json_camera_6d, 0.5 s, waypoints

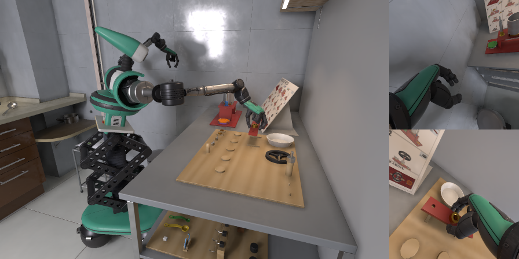R 299 -16 1083, 0 94 35, 93 13 -33, 35, tips 15 22 124, 23 72 125, 7 72 125, -10 42 56, -22 42 51. L -160 -470 1607, 5 93 38, -89 21 -40, 28, tips 16 -25 124, 24 -68 126, 6 -68 125, -10 -40 66, -22 -39 59. Base. Camera 447, 0 -94 -35
{"right": {"position": [0.299, -0.016, 1.083], "rotation": [0.356, -0.325, 0.876, 0.935, 0.125, -0.333], "gripper": 0.035, "thumb": [0.015, 0.022, 0.124], "index": [0.023, 0.072, 0.125], "middle": [0.007, 0.072, 0.125], "ring": [-0.010, 0.042, 0.056], "little": [-0.022, 0.042, 0.051]}, "left": {"position": [-0.160, -0.470, 1.607], "rotation": [0.454, 0.314, -0.834, -0.890, 0.211, -0.405], "gripper": 0.028, "thumb": [0.016, -0.025, 0.124], "index": [0.024, -0.068, 0.126], "middle": [0.006, -0.068, 0.125], "ring": [-0.010, -0.040, 0.066], "little": [-0.022, -0.039, 0.059]}, "base": [0.000, 0.000, 0.000]}

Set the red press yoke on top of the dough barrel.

{"right": {"position": [0.269, -0.158, 1.209], "rotation": [0.333, -0.334, 0.882, 0.943, 0.111, -0.314], "gripper": 0.020, "thumb": [0.016, 0.042, 0.119], "index": [0.022, 0.063, 0.123], "middle": [0.006, 0.062, 0.122], "ring": [-0.010, 0.042, 0.056], "little": [-0.021, 0.042, 0.051]}, "left": {"position": [-0.160, -0.470, 1.608], "rotation": [0.454, 0.314, -0.834, -0.890, 0.211, -0.405], "gripper": 0.028, "thumb": [0.016, -0.025, 0.124], "index": [0.024, -0.069, 0.126], "middle": [0.006, -0.068, 0.125], "ring": [-0.010, -0.040, 0.066], "little": [-0.022, -0.039, 0.060]}, "base": [0.000, 0.000, 0.000]}
